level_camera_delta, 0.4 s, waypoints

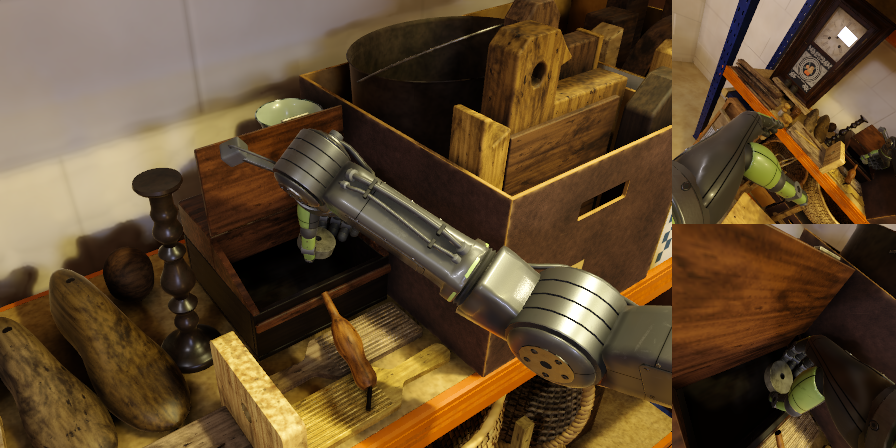R -35 517 701, -13 99 10, 34 -5 94, 44, tips 15 19 124, 21 79 126, 4 77 125, -12 72 122, -27 74 109. L -61 420 -2, 11 31 94, 99 -10 -9, 96, tips 15 12 123, 21 -106 124, 4 -106 125, -13 -107 122, -28 -104 102. Camera 630, -1 57 82, 100 2 0

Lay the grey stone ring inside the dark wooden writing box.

R496525500500500500485t502524494i499483497m500492499r500500500l500500500 L500500500500500500500
